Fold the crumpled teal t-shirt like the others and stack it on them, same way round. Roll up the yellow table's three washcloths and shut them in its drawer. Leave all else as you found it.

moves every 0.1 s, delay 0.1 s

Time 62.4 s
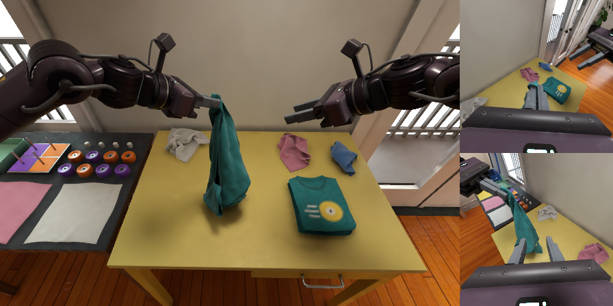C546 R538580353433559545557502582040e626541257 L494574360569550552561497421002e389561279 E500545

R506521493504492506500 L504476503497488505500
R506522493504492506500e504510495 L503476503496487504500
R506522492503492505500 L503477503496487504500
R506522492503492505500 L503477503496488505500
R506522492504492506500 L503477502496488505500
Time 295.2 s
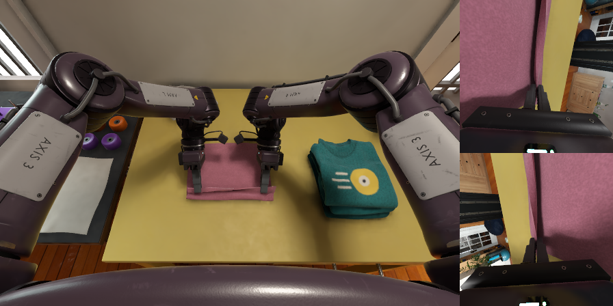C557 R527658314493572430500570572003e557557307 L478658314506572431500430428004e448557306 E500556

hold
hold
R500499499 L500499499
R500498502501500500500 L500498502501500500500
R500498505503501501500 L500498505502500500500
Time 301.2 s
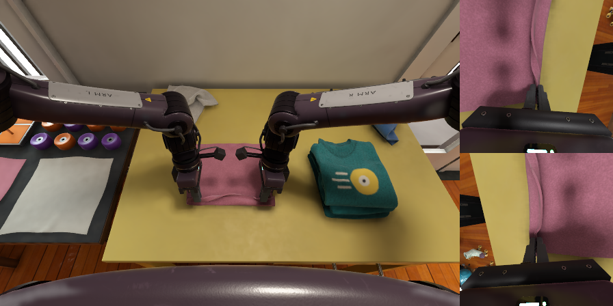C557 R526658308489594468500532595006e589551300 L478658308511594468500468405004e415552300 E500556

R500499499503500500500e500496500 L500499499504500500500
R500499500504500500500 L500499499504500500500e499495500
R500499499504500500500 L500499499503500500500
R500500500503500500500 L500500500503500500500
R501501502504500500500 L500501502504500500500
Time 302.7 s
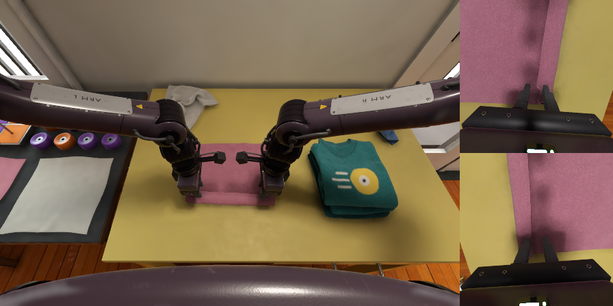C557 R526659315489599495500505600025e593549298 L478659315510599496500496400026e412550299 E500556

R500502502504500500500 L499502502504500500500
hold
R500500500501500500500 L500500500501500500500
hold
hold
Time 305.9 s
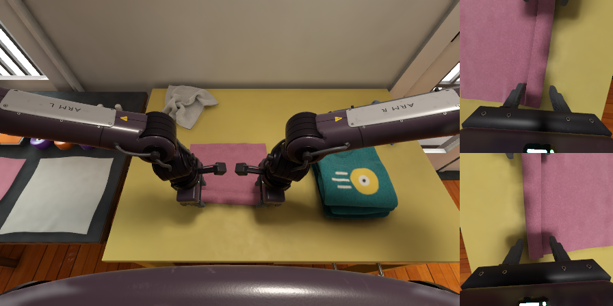C557 R523654310483598509500491600054e598548295 L482654310517598509500509400054e406548296 E500556

L500500499
hold
R500503499 L500503499
R500507498500500500497 L500507500500501499497
R500510497499500500500 L500510500
R500510498 L500510500499500500500
R500511498499500501500 L501510500499500500497
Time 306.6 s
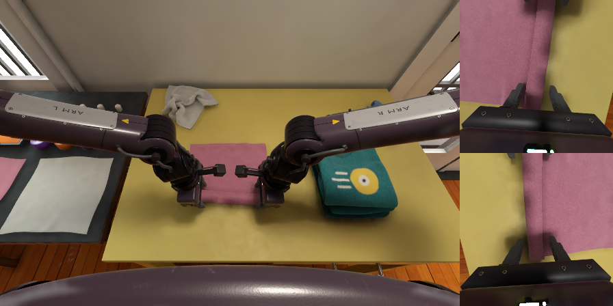C557 R523658309483598508500492600054e597550296 L482658310518598508499508400051e407551296 E500556

R500510497 L500510500
R500507497 L500507499
hold
hold
R500501499500501500491 L500501499500500500493
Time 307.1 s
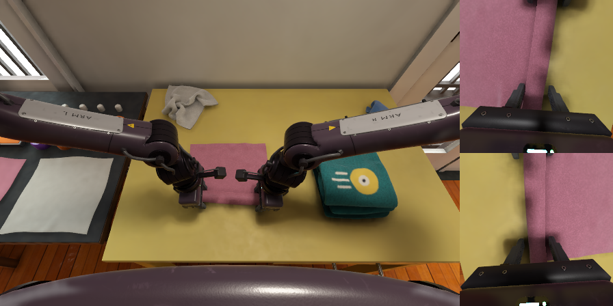C557 R523661309482598507500493600051e597552296 L482661311518598507499508400049e407553297 E500556

hold
L500501500
R500501501500500500490 L500501500500500500490
R500501501500500500490 L500501500500500500490
hold
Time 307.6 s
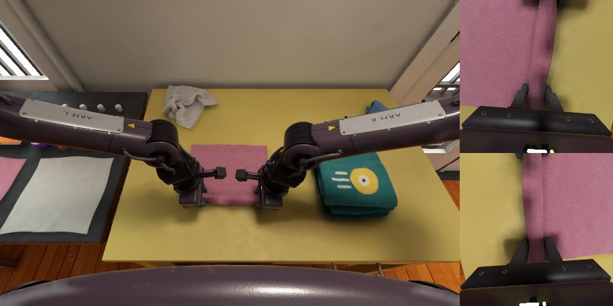C556 R523662309482598507500493600033e597552297 L482662311517598507499507400033e407553297 E500556

hold
R500501499501500500503
hold
R500501499 L500501499500500499503
hold
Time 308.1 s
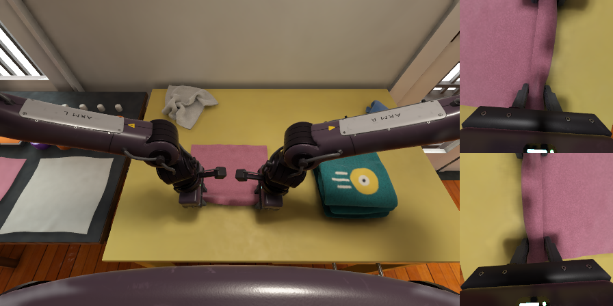C557 R523662309482598507500493600035e597552296 L482662311518598507499507400035e407553297 E500556

R500501499499500500500 L500501498499500500500
R500500499494500500500 L500500499494500500500
R500498499490500500500 L500499499490500500500
R500498499488500500500 L500498499488500500497
R500498499487500500500 L500498499487500500490e509498506
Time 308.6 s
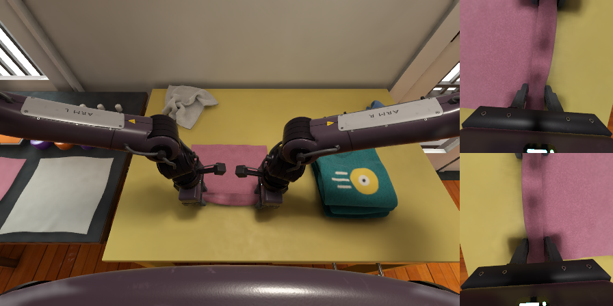C557 R523661309482598499500501600035e596552297 L482661311518598500499500400036e408553297 E500556

R500497499487500500500 L500498499487500500490
R500498499488500500500 L500498499488500500490
R500498499488500500500 L500498499488500500500
R500498499487500500500 L500498499487500500500
R500498499487500500500e485502507 L500498499487500500500
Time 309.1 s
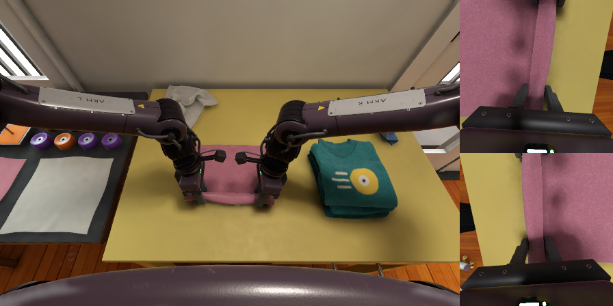C557 R523660309482595475500526597035e591553300 L482660311518595475499475403035e414553300 E500556

R500498499487500500500 L500498498487500501504
R500498499487500500500 L500497499487500501509
R500499498489500500500 L499499500489500500500
R500499498493500500500 L500499499494500500500
L500500499498500500500
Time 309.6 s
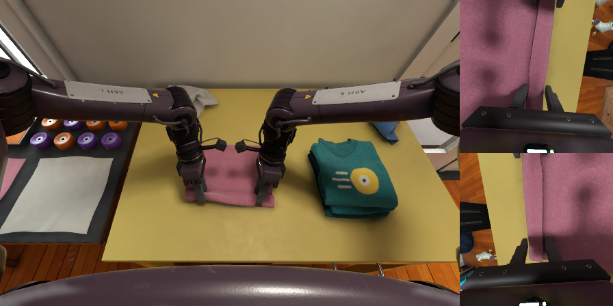C557 R523658309482588456500545589035e585554302 L482658311518588456499455411036e420554302 E500556

hold
hold
hold
hold
R501499497501499500507 L499499498501500500508
R501498496502499500515 L499498497501500501516
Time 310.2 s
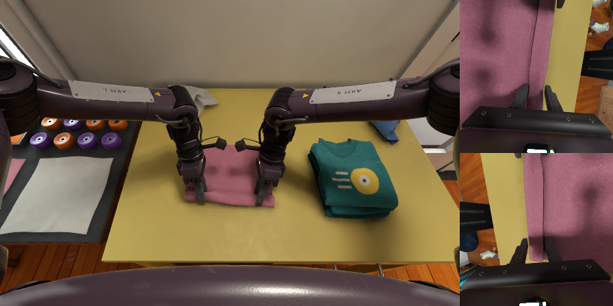C557 R523658309482587454500547588035e585554302 L482658311518587454499454411034e420554302 E500556

R500497496502500500500 L499496496502499501500
R500497497503500500516 L500496497503499501517
R500499497508500499500 L499499498508500500500
R500502497513500499500 L499502498513500500500e487492496
R500503498516500500500 L500503498516500500500
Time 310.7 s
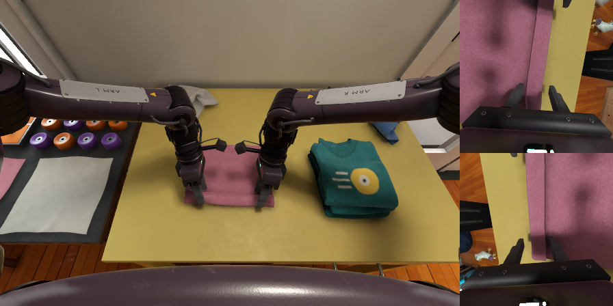C557 R523657308483590461500540592051e588552301 L481657310517590461500460408052e417553301 E500556

R501502498516500500500 L500503498516500500500
R500503499514500500500 L501503498514500500500
R499504499513500500500e507499497 L501504499513500500500
R500505499512500500500e505498498 L500505499512500500500
R500505499512500500500 L499505499512500500500
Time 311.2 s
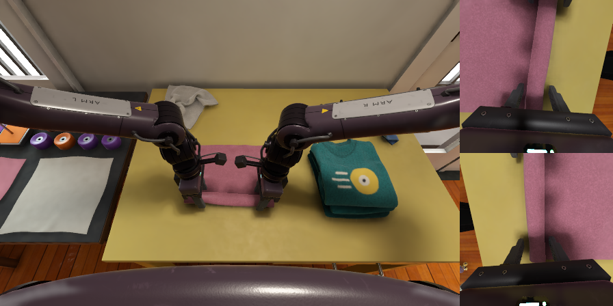C557 R523659308483598487500513599051e594551298 L482659310517598487500487401052e410551298 E500556

R500505499512500500500 L500505499512500500500
R500505499511500500500 L500504499511500500500
R500503499507500500500 L500502499507500500500
hold
hold
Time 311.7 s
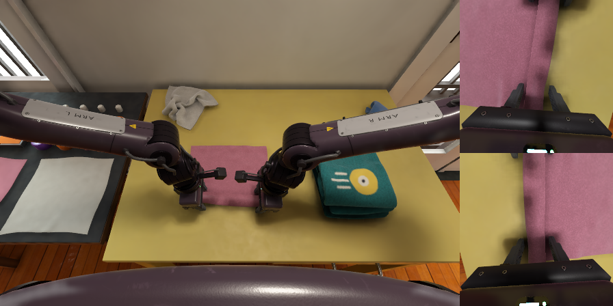C556 R523662308483598507500493600051e597553297 L482662310517598507500507400052e408553297 E500556

R500502501500500501495 L500502501500500500495
R500502502500500501489 L500502502500500499489
R500503503 L500502504
R500503505500500500487 L500502505500500500487
L500502505500500500500
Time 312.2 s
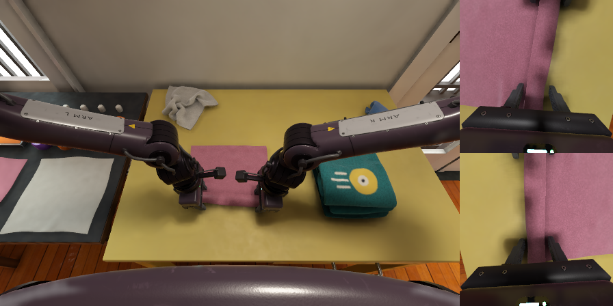C556 R523662309482598506500494600040e597553297 L482662311518598506500506400050e408553298 E500556

R500502505500500500497 L500502503499500500495
R500501503499500500500 L500501502498500500497
R500501501497500500497 L500501501497500500500
R500501501496500500490 L500501500496500500500
R500501500495500500500 L500500500495500500497
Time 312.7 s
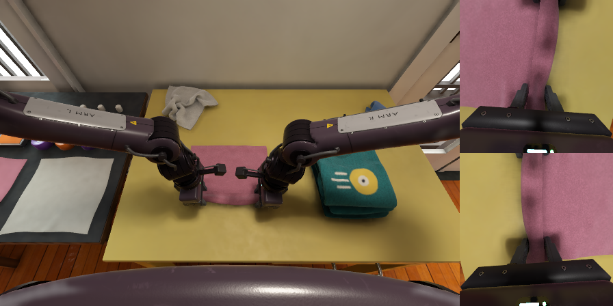C556 R523662310482598503500496600033e596553297 L482662312518598503500503400036e408553297 E500556

R500501498493500500508 L500500501494500500500
R500500499493500500506 L500500500493500500500
R500500499493500500500 L500500500493500500500
R500501499493500500504 L500501500493500500497
R501501500492500500500 L500501500492500500500
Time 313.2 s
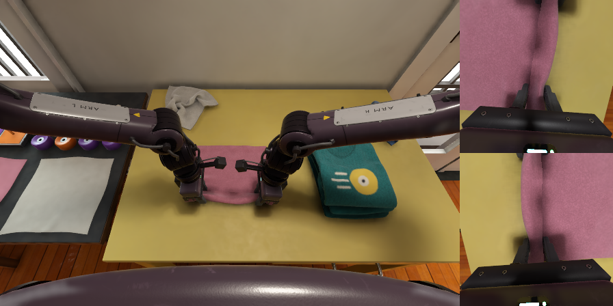C556 R523662310482598493500508600031e595553298 L482662313518598492500492400030e410553298 E500556

R501501500490500500497 L500501499491501500500
R501501500490500500500 L500501500490501500500
R500501499490500500500 L500501500489500500497
R500501500489500500500 L500501500490500500500
R500501500489500500497e486501508 L500501499490500500497
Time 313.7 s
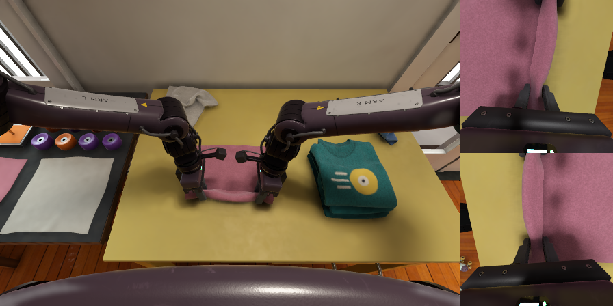C556 R523661311482596479500522598027e592554299 L482661313517596478500478403026e414554300 E500556

R500501500489500500500 L500501500489500500500e515504507
R500501499489500500500 L500501499488500500500
R500501499489500500500 L500501499488500500500
R500502499488500500497 L500501499489500500497
R501502500488500500500 L499502500489500500500
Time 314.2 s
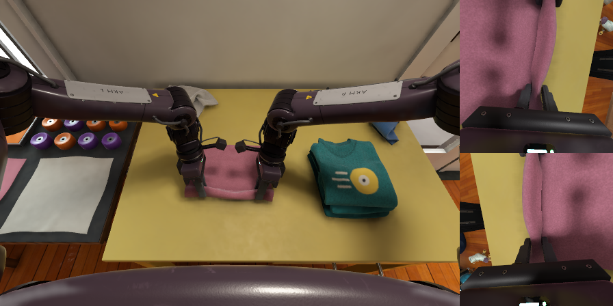C556 R523659312482590461500540592023e585553302 L482659314517590460500459409022e420554303 E500556

R501501499489500500500 L499501499489500500503
R500502498493500500500 L500502498493500500500
L500502498
hold
R500503498500500500503
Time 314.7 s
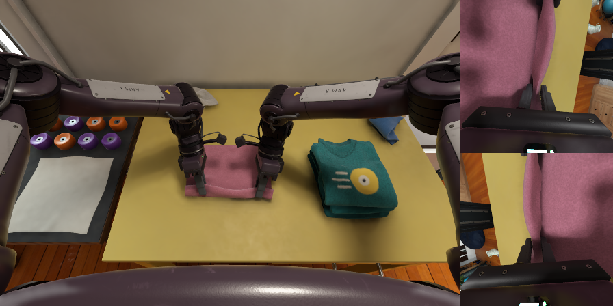C557 R523659313482584448500553585019e579555304 L482659314517584448500447415020e427556305 E500556

hold
R500503498499500500500
hold
hold
R501503499503500500505 L499503500503499500506
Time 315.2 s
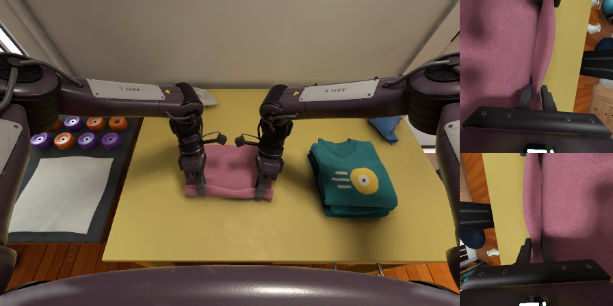C556 R523659313482583448500553585020e578555305 L482659315517584448500447415020e427556305 E500556

R501503501506500500510 L499502501506499500510
R500503503508500500500 L499502502507500500500
R500503504508500500509 L500501504507500500517
R500502506508500500500 L500500506507499500500
R500502507507501500508 L500501508507499500512
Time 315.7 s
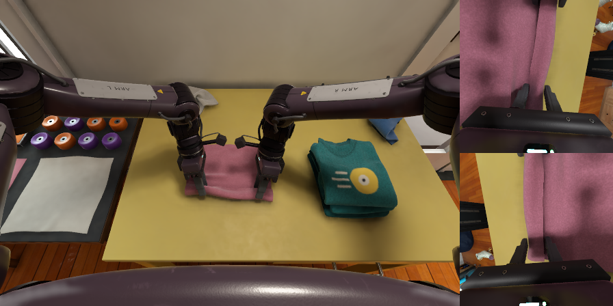C556 R523659314483590460499541591036e584553303 L481658316518590459501458409036e421554304 E500556

R500501508507501500500 L500501508507500500500
R500501508506500500500 L500501507507500500500
R500500507505500500500 L500500507505500500500
R500500506 L500500506
R500499506501500500500 L500499506502500500500
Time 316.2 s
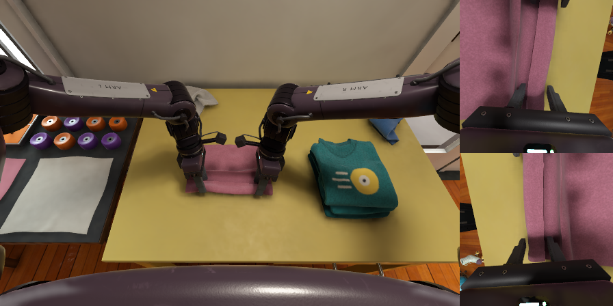C557 R523658318483593469500532595043e586552302 L482658320518593468500468405044e420553302 E500556

R500499506501500500500 L500499506
R500499506502500500500 L500499506501500500500
R500499506502500500500 L500499505502500500500
R500499506503500500500 L500500506503500500500
R500500506504500500500 L500500506503500500500
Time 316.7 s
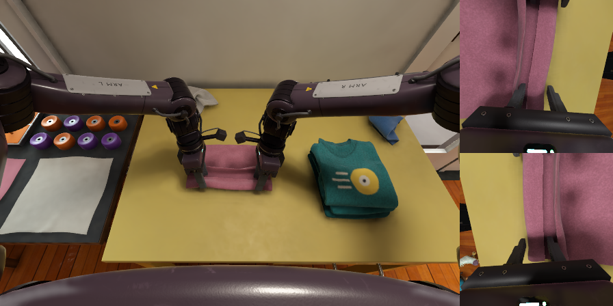C557 R523658321483594471500529596044e585552302 L482658323517594471500471404044e420552302 E500556

R500500506504500500500 L500500506504500500500e502497502
R500500507504500500500 L500500507504500500500
R500501507504500500500 L500500507504500500500
R500501506503500500500 L500500506504500500500
R500500503502500500500 L499500503
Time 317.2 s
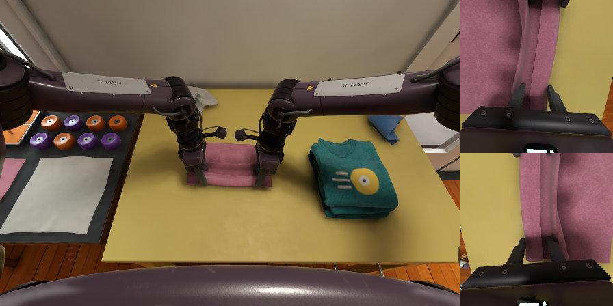C557 R523659326483596478500522597044e585551302 L482659328517596478500477403044e420551302 E500556

hold
hold
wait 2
R500500497502500500507 L500500497503500500507
R500500495504500500514 L501500495505500500514
R500500494505500500500e505497499 L501499494505500499500
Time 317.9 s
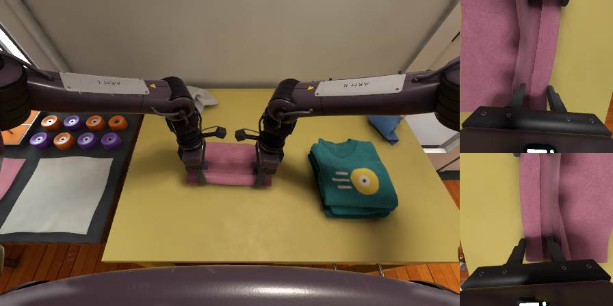C557 R523659326483597480500520598044e586551301 L481659328517597480500480402044e419551302 E500556

R500500494505500500500 L500500494505500499500
R500501495505500500500 L500502495505500500500
R500503496505500500500 L500504496506500500500
R500504497506500500500 L500503497506500500500
R500503496506500500500 L500503496505500500500
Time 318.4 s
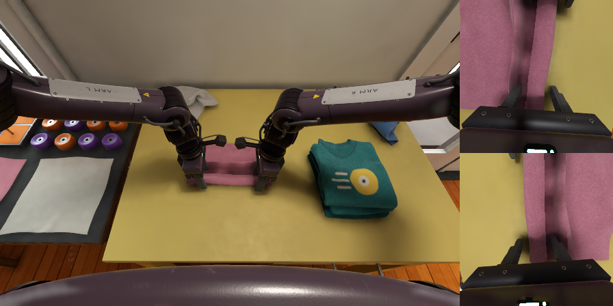C557 R523661324483598491500509600058e590551300 L482661326518598491500491400058e414552300 E500556

R500502492 L500502492504500500500
R500501489501500500500 L500501488
R500500488501500500500 L500500487
R500500487501500500500 L500500487501500500500
R500501487 L500500487
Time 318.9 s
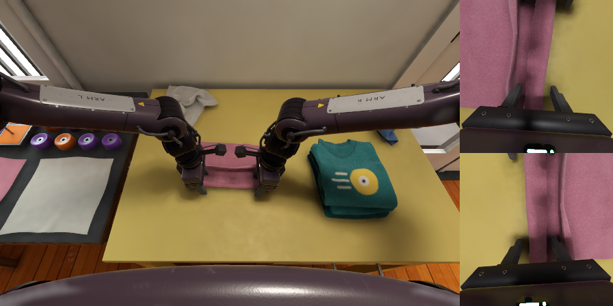C557 R523661320483598496500504600058e593552298 L482661321518598496500496400058e411552299 E500556

R500500487501500500500 L500500487
R500500487 L500500487501500500500
R500501488 L500500487
R500500488501500500500e501498499 L500500487
R500500487 L500500487501500500500e501498500
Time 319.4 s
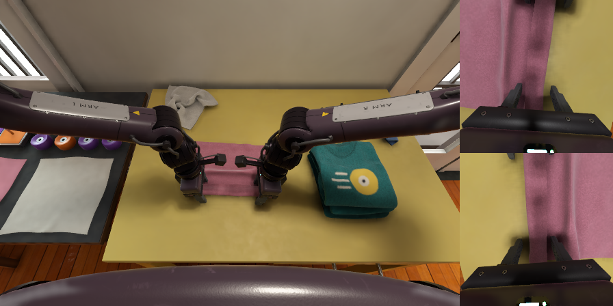C557 R523661313483598498500502600058e595552297 L482661314518598498500498400058e409553297 E500556

R500500487 L500500487e500496500
R500500488501500500500 L500500488e498502499
R500501488 L500501487501500500500e498504499
R500500488 L500500488
R500500492 L499500492
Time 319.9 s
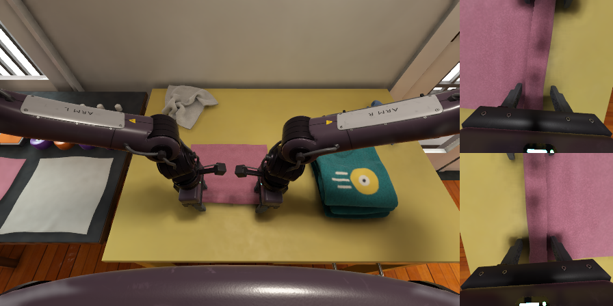C557 R523661308483598500500500600058e596551297 L482661308518598500500500400058e408552297 E500556

hold
L500500499
hold
R500500499501500500495 L500500500500500500494
R500500500502500500500 L500500501501500500500
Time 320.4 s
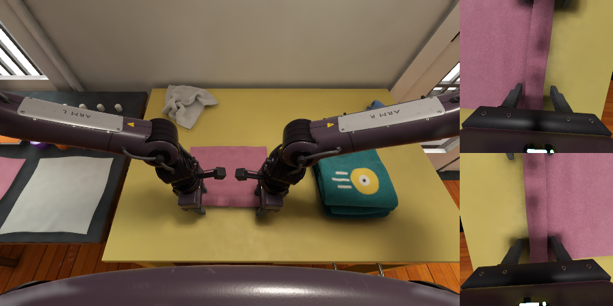C557 R523661306483599500500500600058e596551297 L482661307518598500500500400058e408552297 E500556

R501501502502500500489 L500500502502500500489
R501501503503500500500 L500501502503500501500
R500501503503500500483 L500501502503500501484
R500501502503500500500 L500500502503500500500
R500500502503500500497 L500500502503500500497
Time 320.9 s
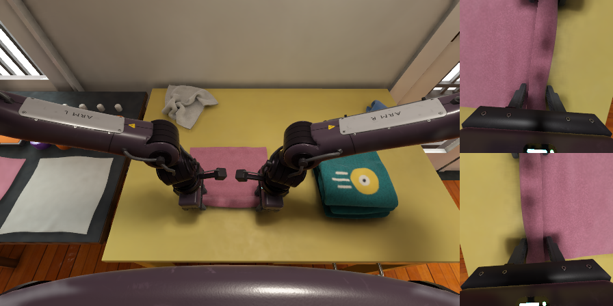C557 R523661307483598505500495600040e597551296 L482661308517598505500505400041e408552297 E500556

R500500501501500500500 L500500501501500500500
R500500500499500500500 L500500500498500500500
R500500501498500500500
R500500501497500500496 L500499501498500500495
R500499501495500500500 L500499501495500500500
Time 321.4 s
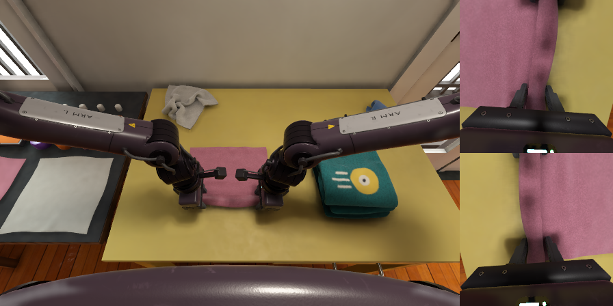C557 R523661308483598505500495600034e597551297 L482661309517598505500505400034e408552297 E500556

R500499500493500500497 L500499501493500500497
R500499501492500500500 L500499501492500500500
R500499501492500500497 L500499501491500500497
R500498501490501501500 L500498501490500500500
R500498501488500500496 L500498501489500500496
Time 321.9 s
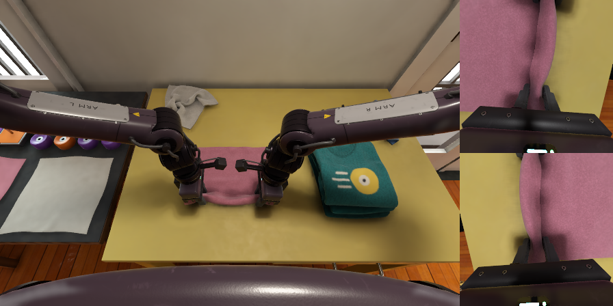C557 R523660309482598489500511599027e595551298 L482660310517598488500488401027e410552298 E500556

R500498502488500500500 L500498502488500500500
R499497502488500500497 L500497501487500500497
R499497501488500500500 L500497501488500500500
R500497501489500500497 L500497501490500500497e514500507
R500497501490500500500 L500497501491500500500
